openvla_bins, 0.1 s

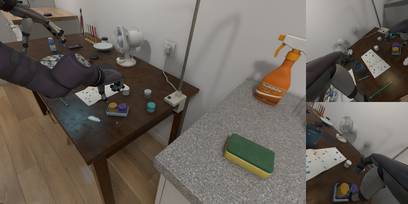R -170 -33 651, 3 61 79, 43 -72 54, 55, tips 15 6 139, 24 76 140, 6 76 140, -9 33 67, -23 33 60. L -426 -213 612, -7 79 61, -71 39 -59, 114, tips 15 24 137, 21 -109 141, 4 -109 141, -13 -110 136, -28 -111 118. Camera 485, 7 -79 -61

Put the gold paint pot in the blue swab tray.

126 123 121 128 128 128 117 128 128 128 128 128 128 128 128 128 128 128 129 128 128 128 128 128 128 128 128 128 255 128 128 128 128 128 128 128 128 128 128 128 128 128 128 128
